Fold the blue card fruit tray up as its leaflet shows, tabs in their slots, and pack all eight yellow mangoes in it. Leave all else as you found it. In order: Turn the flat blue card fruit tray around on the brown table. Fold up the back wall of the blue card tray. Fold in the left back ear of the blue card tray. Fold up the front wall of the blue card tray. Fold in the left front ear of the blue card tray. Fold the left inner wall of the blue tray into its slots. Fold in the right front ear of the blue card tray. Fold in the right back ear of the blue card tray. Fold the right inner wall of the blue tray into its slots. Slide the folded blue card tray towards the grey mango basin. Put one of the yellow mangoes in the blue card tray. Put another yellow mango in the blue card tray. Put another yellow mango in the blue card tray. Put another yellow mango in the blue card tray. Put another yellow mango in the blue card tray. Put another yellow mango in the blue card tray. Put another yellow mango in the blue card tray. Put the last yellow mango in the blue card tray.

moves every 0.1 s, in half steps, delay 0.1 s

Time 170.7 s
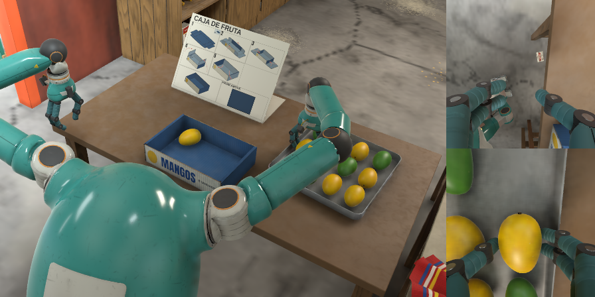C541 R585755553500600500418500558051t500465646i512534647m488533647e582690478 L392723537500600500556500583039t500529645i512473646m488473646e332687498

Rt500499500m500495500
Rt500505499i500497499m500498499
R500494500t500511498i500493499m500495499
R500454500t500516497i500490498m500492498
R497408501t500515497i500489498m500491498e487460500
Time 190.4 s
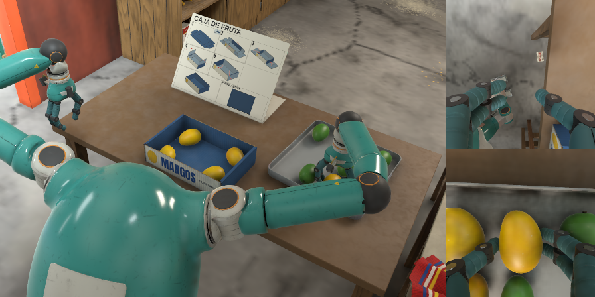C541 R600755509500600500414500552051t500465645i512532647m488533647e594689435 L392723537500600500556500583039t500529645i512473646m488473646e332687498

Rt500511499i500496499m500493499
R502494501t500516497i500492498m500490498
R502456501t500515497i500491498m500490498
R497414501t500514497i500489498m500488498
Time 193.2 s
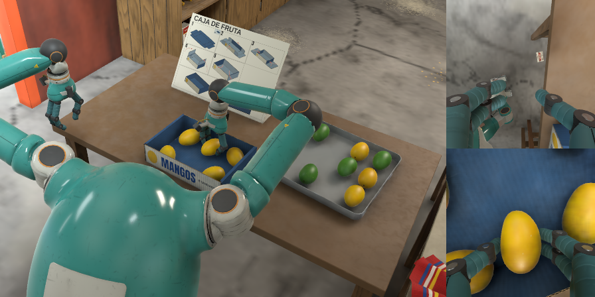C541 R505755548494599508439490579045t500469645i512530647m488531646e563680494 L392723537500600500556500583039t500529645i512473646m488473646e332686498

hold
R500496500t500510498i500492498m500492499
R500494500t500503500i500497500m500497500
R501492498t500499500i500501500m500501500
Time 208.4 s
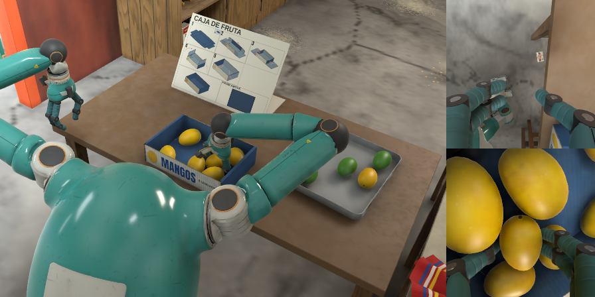C541 R509754530496592539444466575049t500466645i512533647m488532647e579684479 L392723537500600500556500583039t500529645i512473646m488473646e332687498

R505416481t500493500i500507500m500508500
R526414482498496499500t500494500i500505500m500507500
R555432489494492498500
R588462492491486497500m500502500
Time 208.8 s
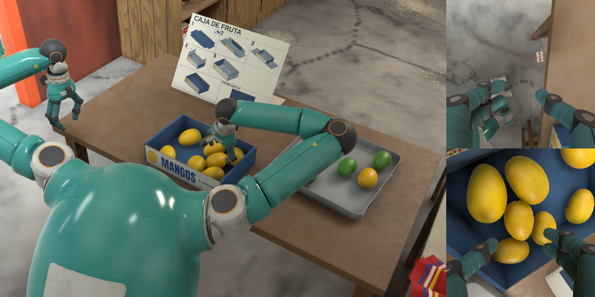C541 R513738527496592538442466574061t500460645i512539647m488539647e581679472 L392723537500600500556500583039t500529645i512473646m488473646e332687498

R614486493489482496500e542516409
R625498491489482496500e537518407
R626500489489482494500
R628500490488480493500
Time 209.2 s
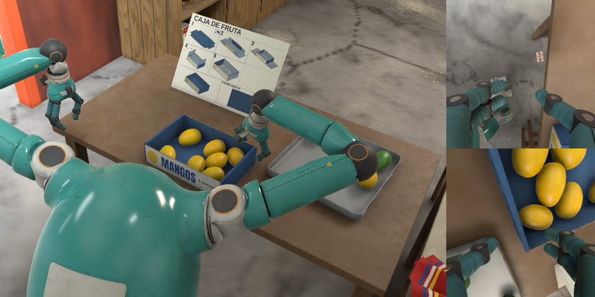C541 R538735525494595531432474569063t500460645i512539647m488539647e590681453 L392723537500600500556500583039t500529645i512473646m488473646e332687498

R625500491488480493500
R624500493489480494500
R627498492489482494500
R627498492489482494500
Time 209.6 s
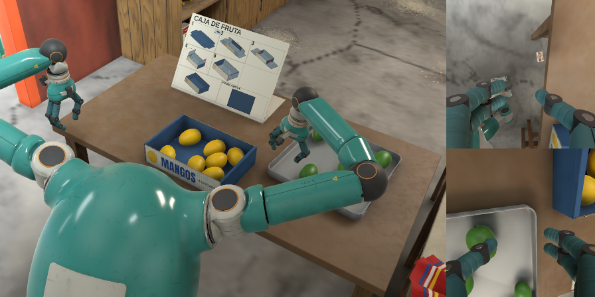C541 R567735523494598521422483560063t500460645i512539647m488539647e593685441 L392723537500600500556500583039t500529645i512473646m488473646e332687498

R625500491489480494500
R625500491489480494500
R627500492489482494500e499500519
R626500494489482494500e497496531
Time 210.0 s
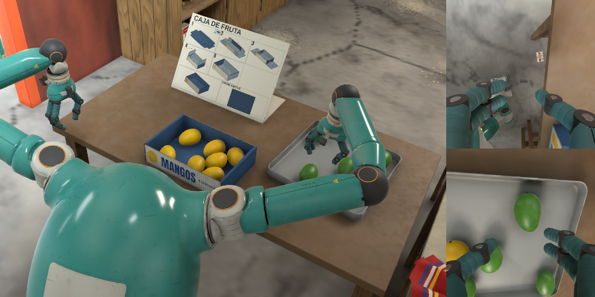C541 R595735521495599512414490549063t500460645i512539647m488539647e594687439 L392723537500600500556500583039t500529645i512473646m488473646e332687498

R624500495489480494500e495500541
R624502495490480492500e494504551
R620508493490482492500e490502562
R585532495492488493500e493512547
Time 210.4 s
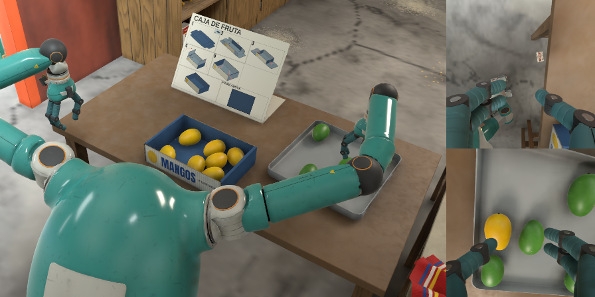C541 R622735518497600503407496537063t500460645i512539647m488539647e593687448 L392723537500600500556500583039t500529645i512473646m488473646e332687498

R545554500496492494500e501520526
R518544503
R506518502
R499502502
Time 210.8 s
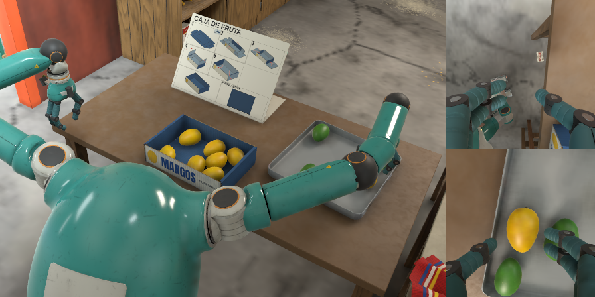C541 R632744518500600500405500533063t500460645i512539647m488539647e592690455 L393723537500600500556500583039t500529645i512473646m488473646e332687498

hold
hold
hold
R498516499500510500500t500505500i500495500m500495500
R494532498500518500500
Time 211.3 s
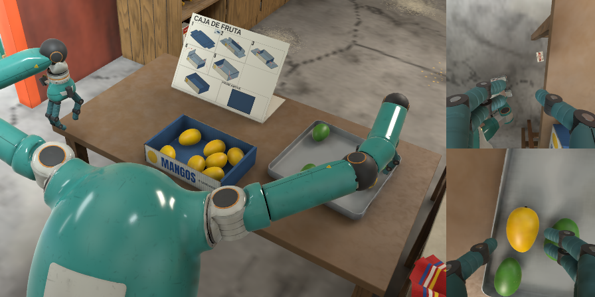C541 R632744518500600500405500533063t500460645i512539647m488539647e592690454 L392723537500600500556500583039t500529645i512473646m488473646e332687498

R494538500499520502500t500505500i500495500m500495500
R496536500499518502500t500505500i500495500m500495500
R497534501500512500500t500505500i500495500m500495500
R498528499t500505500i500495500m500495500
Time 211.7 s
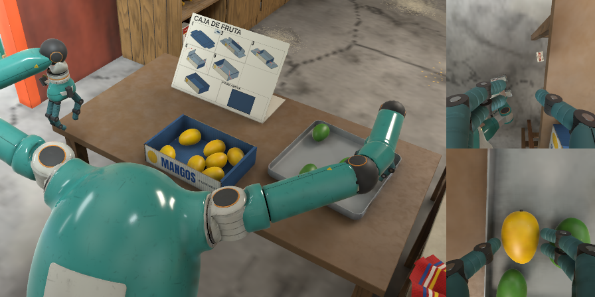C541 R631751518500600500411500545052t500465645i512534647m488534647e593692453 L392723537500600500556500583039t500529645i512473646m488473646e332687498

R498516499t500499500i500499500m500495500
Ri500499500m500499500
Rt500506499i500495499m500497499
Rt500512498i500492499m500495499
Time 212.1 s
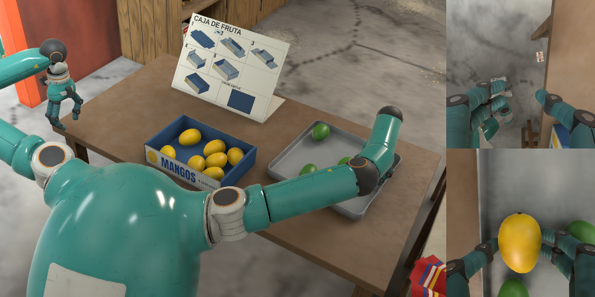C541 R630755518500600500412500547050t500464646i512534647m488530647e593693453 L392723537500600500556500583039t500529645i512473646m488473646e332687498

Rt500516497i500489498m500491498
R500492500
R500454500t500514497i500488498m500490498
R500414500
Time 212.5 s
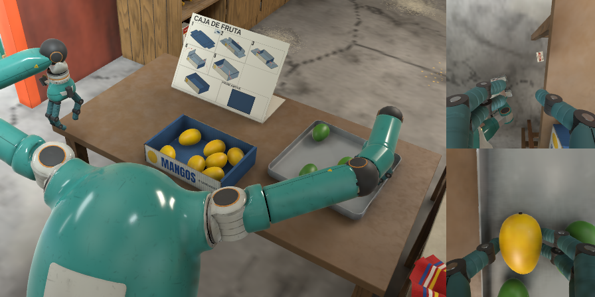C541 R630754518500600500412500547046t500468645i512532647m488530646e593693453 L392723537500600500556500583039t500529645i512473646m488473646e332687498

R491400501m500490498e491468507
R477410504e490468505
R445438510e496476492
R411468516498500499500e501486481
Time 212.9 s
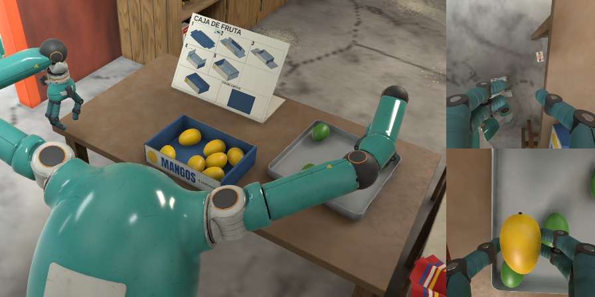C541 R628735518500600501412500547044t500469645i512531647m488529646e591687453 L392723537500600500556500583039t500529645i512473646m488473646e332687498

R388486520e502490484
R377496520e500490489
R375500522499502502500
R374500524
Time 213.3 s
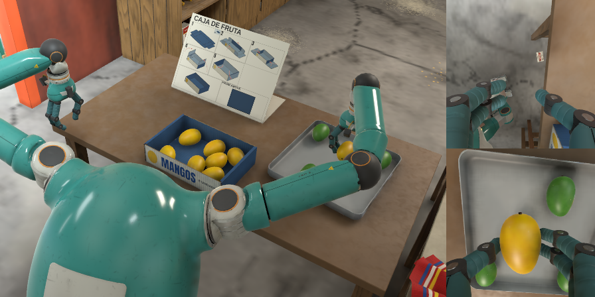C541 R605731522501600500412501547044t500469645i512531647m488528646e592685450 L392723537500600500556500583039t500529645i512473646m488473646e332687498

R372500523
R374500524
R376500524e485486541
R374500524499502502500e479484550
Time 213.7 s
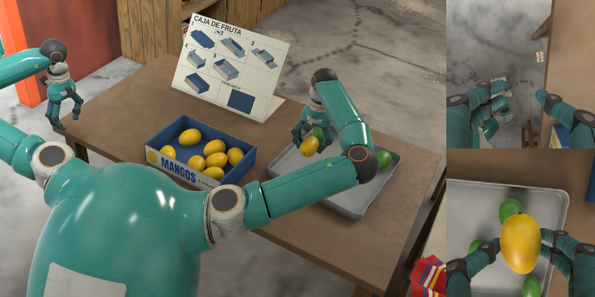C541 R577731527500600500412500548044t500469645i512531647m488528646e590683454 L392723537500600500556500583039t500529645i512473646m488473646e332687498

R375500522e475486557
R376500522e468484563
R376498524500500500500e459480570
R376498524e454484572
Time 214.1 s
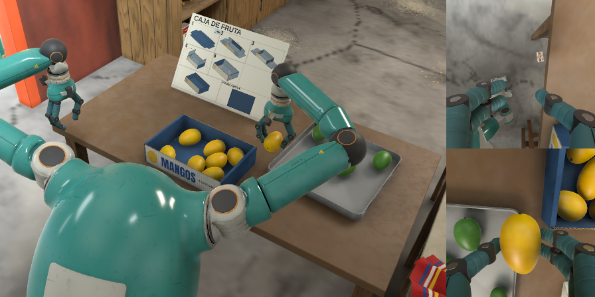C541 R550731532500600500413500549044t500469645i512531647m488528646e584680466 L392723537500600500556500583039t500529645i512473646m488473646e332687498

R376500522e448486572
R375500522499502502500e439484573
R374498524e430484572
R376498524e423486569
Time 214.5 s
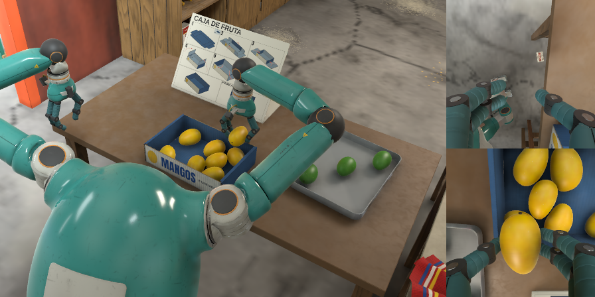C541 R522731537500600500413500549044t500469645i512531647m488528646e572676482 L392723537500600500556500583039t500529645i512473646m488473646e332687498

R376500524e415490567
R381504522e414494560
R406524516500502500500
R436548512
